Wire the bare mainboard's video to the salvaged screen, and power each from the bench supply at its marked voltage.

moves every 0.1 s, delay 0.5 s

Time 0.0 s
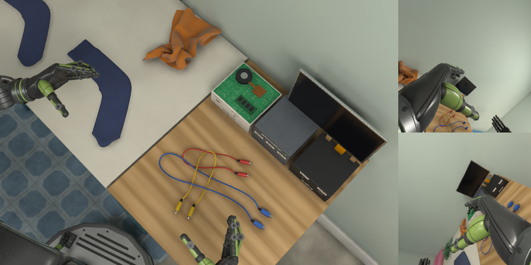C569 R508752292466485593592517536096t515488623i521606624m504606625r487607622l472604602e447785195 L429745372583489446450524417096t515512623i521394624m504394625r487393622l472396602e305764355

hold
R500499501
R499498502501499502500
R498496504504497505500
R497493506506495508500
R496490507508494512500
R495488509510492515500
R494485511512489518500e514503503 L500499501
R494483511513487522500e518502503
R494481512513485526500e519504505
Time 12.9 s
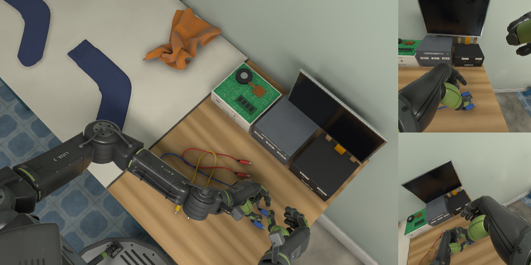C569 R550763303479563574598518513026t515526624i521567625m504567626r488568622l472570609e539763196 L545802313554576465446499416016t515475624i515432625m506457574r490460566l479461559e439769350

hold
L502505506
L505511511500501500500t501492499i501507499m500500499r500500499
L504513510t500497500i500503500m499500500r500500501e501499500
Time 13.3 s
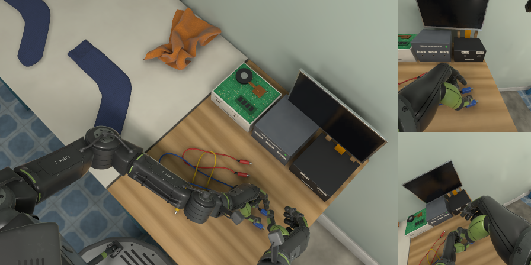C569 R550763303479563574598518513026t515526624i521567625m504567626r488568622l472570609e539763196 L545811312554577465446500416016t515475624i515432625m506457574r490460566l479461559e438773347

L502512506500501500500t501489498i501510498m500500499r500500499l500499499
L500511503t499502500i499499500m500500501r500500501l500499500
L499509500i499497501
L498505500t499505501
Lt500502501
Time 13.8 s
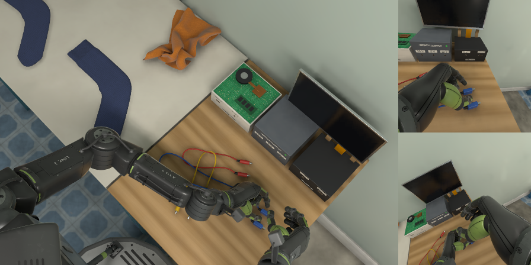C569 R550763303479563574598518513026t515526624i521567625m504567626r488568622l472570609e539763196 L546814315554577465445500416013t515473624i516433625m506457574r490460566l479461559e438774347

hold
Lr500500499
Lt499496500i500506500
hold
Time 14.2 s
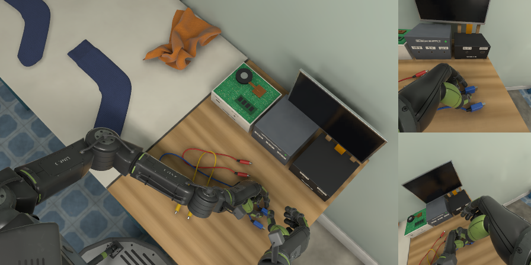C569 R550763303479563574598518513026t515526624i521567625m504567626r488568622l472570609e539763196 L547819316553577464444500417009t515470624i515436625m506457574r490460566l478460559e438774346

Lt500495500i501507500
Lt500495500i501507500
Li501506500
L499500500t499495500i501507500
Lt499496499i500505498m500500499
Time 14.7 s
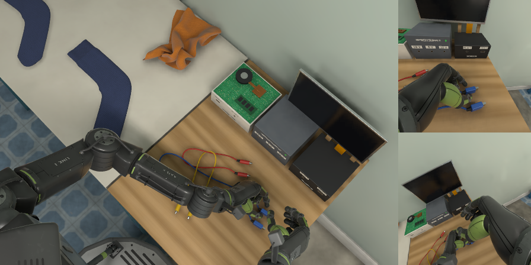C569 R550763303479563574598518513026t515526624i521567625m504567626r488568622l472570609e539763196 L547819316553577464444500417008t515470624i515437626m506457575r490460566l478460559e438775346

Lt499491497i501509496m500500497r500500498l501500498
Lt500486495i502514494r500500497
Li502513495m500500497r500500497l501500497
L499499500i502513495m500500497r500500497
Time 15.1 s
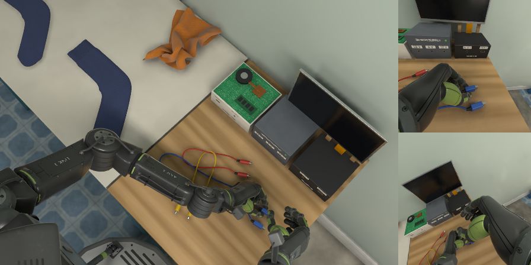C569 R550763303479563574598518513026t515526624i521567625m504567626r488568622l472570609e539763196 L547819316553577464445500417002t516466625i516443627m506457575r490460566l478460559e438775346

L499497500m500500497r500500497l500500498
L499494500m500500497r500500497l500500498
L499490500t500490497i502510497m500500497r500500497l500500498
L499488500t500494498i501506498m500500497l500499498
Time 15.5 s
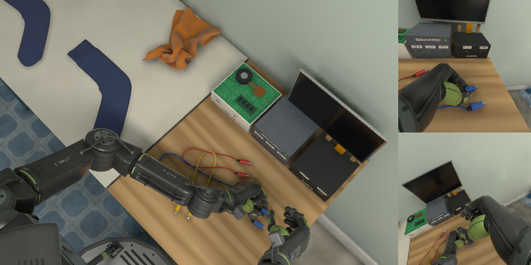C569 R550763303479563574598518513026t515526624i521567625m504567626r488568622l472570609e539763196 L547819316553577464444500417000t516466625i516445626m506457572r490460564l479460557e438775346

L499488500m500500497r500499499
L499488500i501507498
L499492500t501493498m500499500r500498500
hold
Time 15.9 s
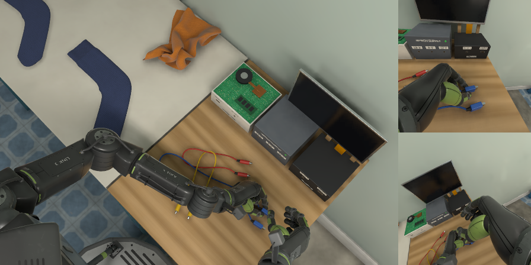C569 R550763303479563574598518513026t515526624i521567625m504567626r488568622l472570609e539763196 L547818316553577464445500417000t516465625i516445626m506456568r490460560l479460555e438775346

hold
L497489503499499500500t501490497i502510496r499499499
L494481506496496501500t501489497i502511496m500500498r499499498l500499499e499491508
L490485513492492503500
